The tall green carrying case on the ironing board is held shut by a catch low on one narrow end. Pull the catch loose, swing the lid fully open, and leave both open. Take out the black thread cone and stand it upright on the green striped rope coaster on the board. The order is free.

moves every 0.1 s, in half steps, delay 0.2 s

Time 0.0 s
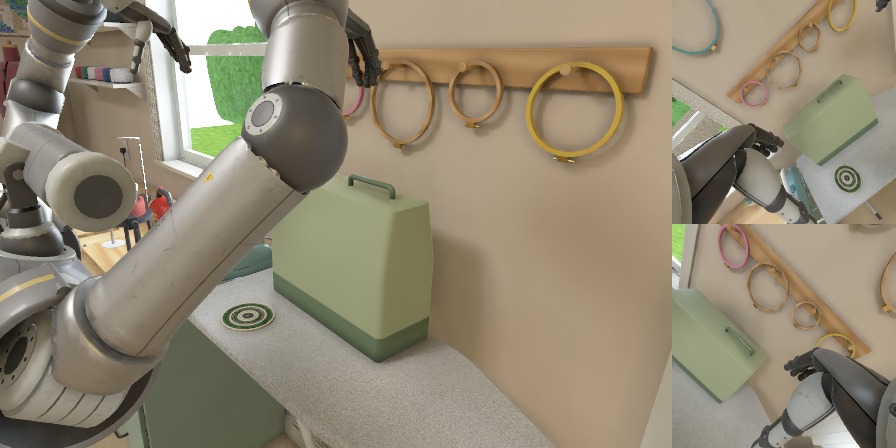C519 R500506429500600500575500566081t513490603i518589604m503590605r489590602l476588586e490516355 L419503476500600500425500434080t513510603i518411604m503411605r489410602l476412586e353518484

hold
R505510504e511512509 L505510504
R511528509499500502500e527536523 L521536518496500505500e520526520
R515550513497500503500e541558532 L547570543492500509500e540550537
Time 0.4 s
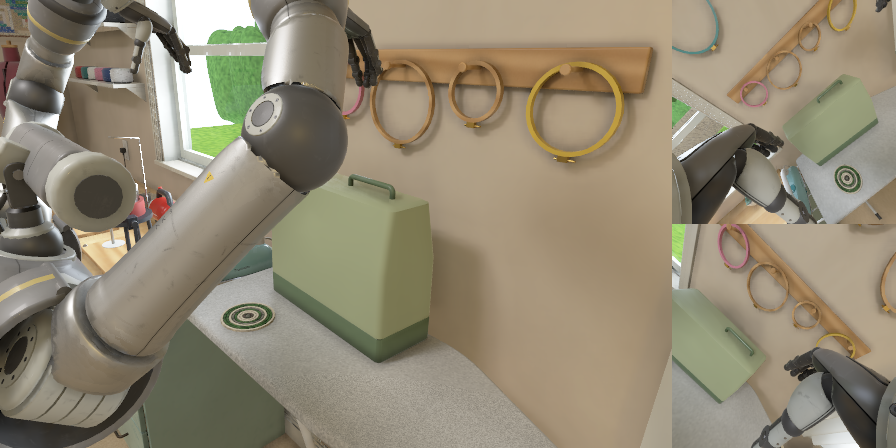C519 R500506429500600500575500566081t513490603i518589604m503590605r489590602l476588586e490516355 L419503476500600500425500434080t513510603i518411604m503411605r489410602l476412586e353518484

R515562513497500503500e548568533 L570600563488500514500e553568548
R508556507e541562522 L572610564487500515500e556574551
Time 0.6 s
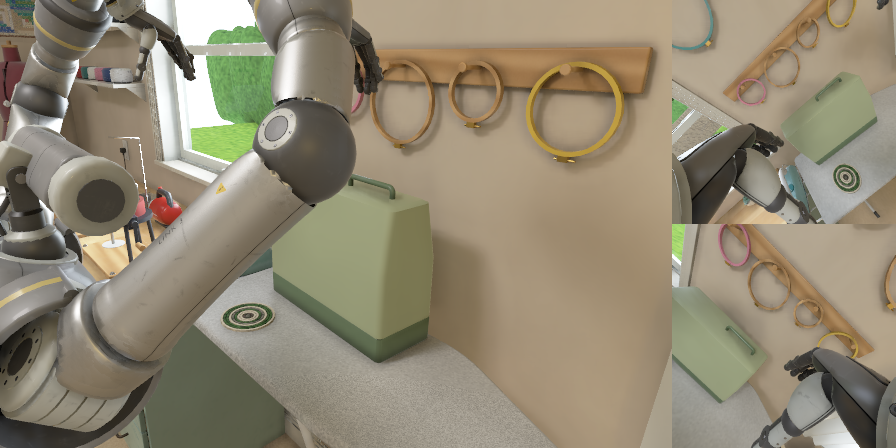C519 R501512430499600499575501567081t513490603i518589604m503590605r489590602l476588586e496523359 L424511480497600497425496434080t513510603i518411604m503411605r489410602l476412586e357524489

R495538496e529544509 L558598549487500512500e552570547
R488526490e517530499 L544582538489500509500e544562541
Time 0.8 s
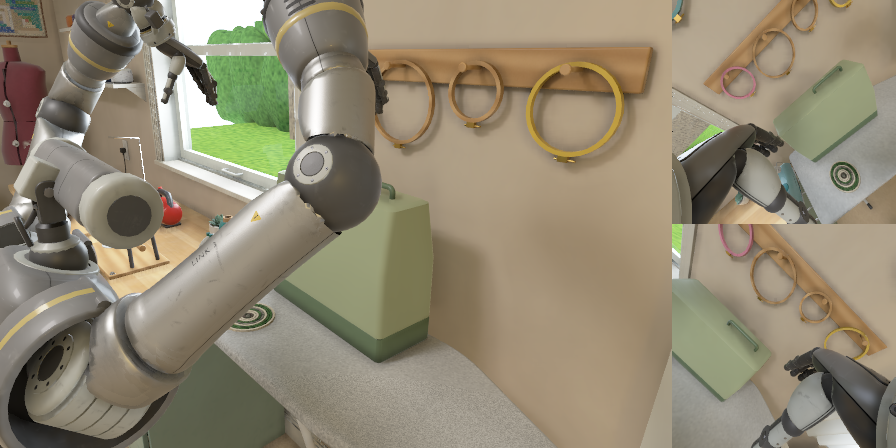C519 R503518432498600498575503566081t513490603i518589604m503590605r489590602l476588586e499527361 L430521486492599493425489434080t513510603i518411604m503411605r489410602l476412586e361528492

R488524490501500498500e512524495 L540576537492500509500e539556534
R497524497e513528506 L531558529493500508500e535548527
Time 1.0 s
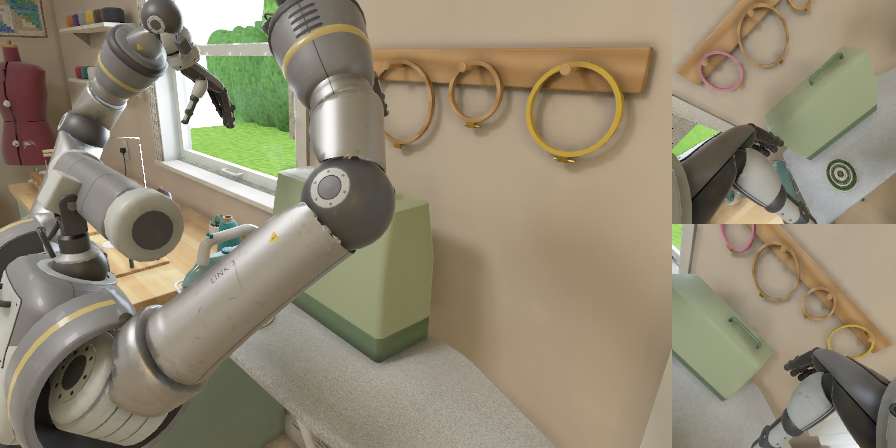C519 R502522431499600499575502567081t513490603i518589604m503590605r489590602l476588586e502533362 L436531491488599488426483435080t513510603i518411604m503411605r489410602l476412586e367536497

R502512501
hold
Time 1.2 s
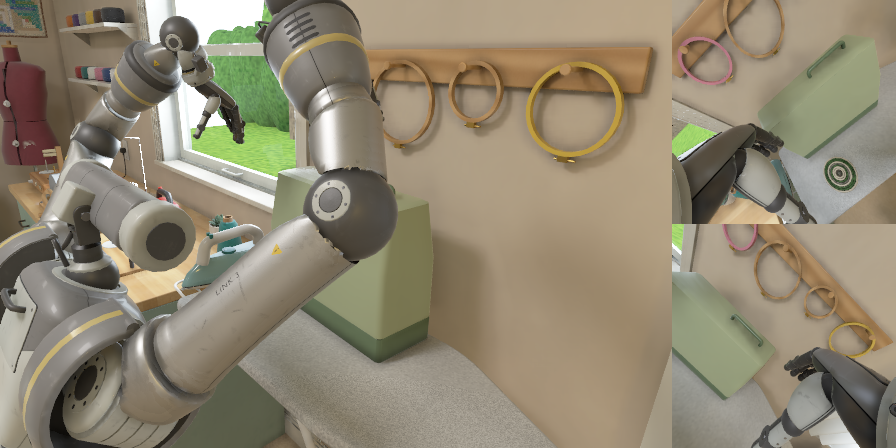C519 R502526430499600499575501566081t513490603i518589604m503590605r489590602l476588586e504537362 L441541496484597485427478435080t513510603i518411604m503411605r489410602l476412586e373545502

hold
hold
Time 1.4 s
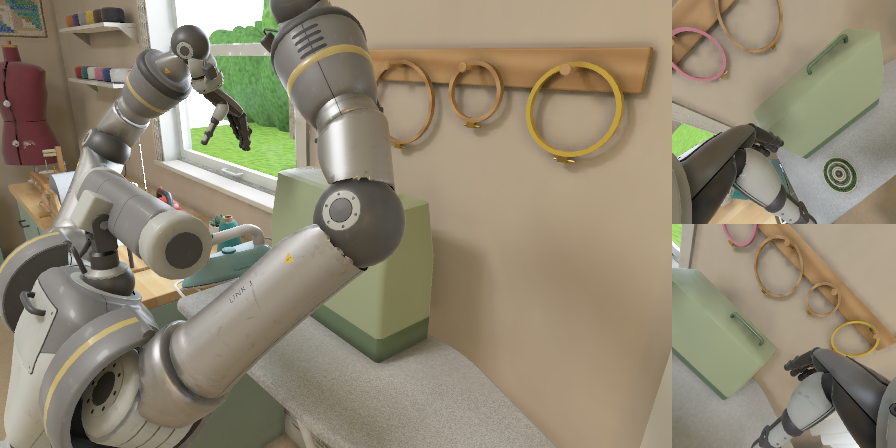C519 R502526431499600499575502566081t513490603i518589604m503590605r489590602l476588586e505538363 L442541496483597485427477436080t513510603i518411604m503411605r489410602l476412586e374545503

hold
R510512516501500498500t500502501i500498501m500497500r500497500l500498501 L508522525498500496500t500498501i500502501m500503500r500503500l500502501
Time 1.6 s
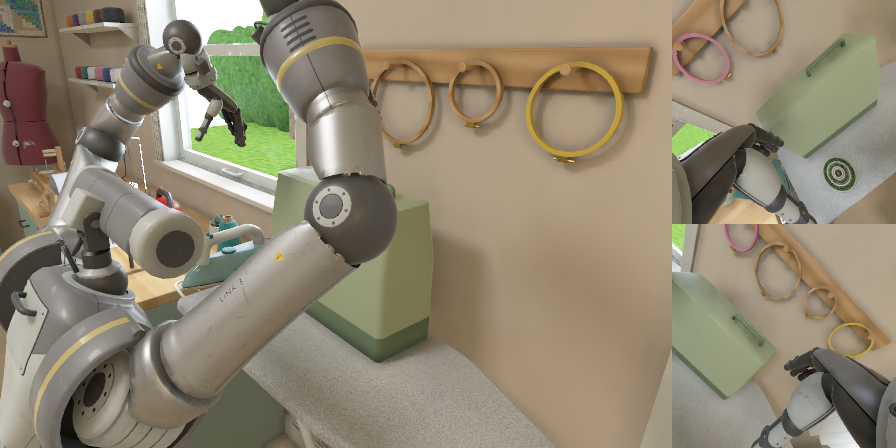C519 R500524429500600500575500566081t513490603i518589604m503590605r489590602l476588586e504537362 L440539494484598485427479435080t513510603i518411604m503411605r489410602l476412586e373544502

R500506518504500495500t500506501i500494501m500494500r500494500l500496502 L498528536498498490500t500496501i500505501m500505500r500505500l500503502
R499510528505500494500t500509501i500491501m500491500r500491500l500494503 L496542554496498483500t500496501m500505500r500505500
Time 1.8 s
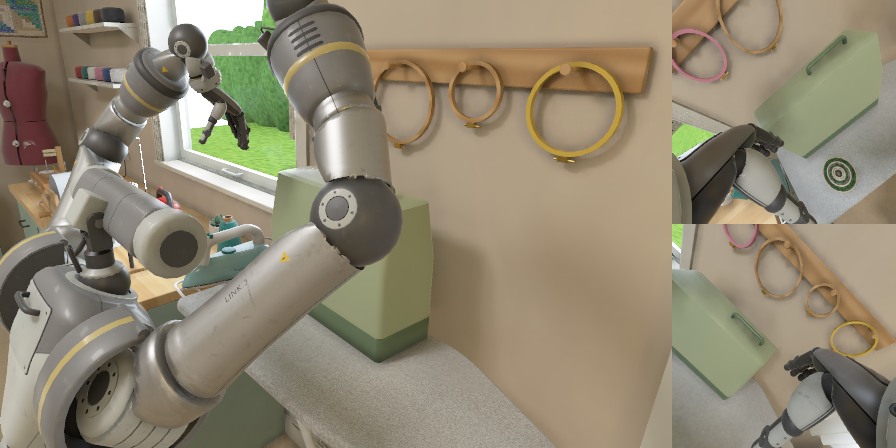C519 R502526431499600499575501566081t513490603i518589604m503590605r489590602l476588586e504537362 L441541496484597485427478436080t513510603i518411604m503411605r489410602l476412586e373545502

R509520542505500494500t500510500i500490500m500490500r500490500l500494503 L504558572493498481500t500495500i500505500m500505500r500505500
R515526550507502492500t500510500i500490500m500489500r500490500l500495502 L508568580493498481500t500494501i500502500m500501500r500504500l500503502e464574533
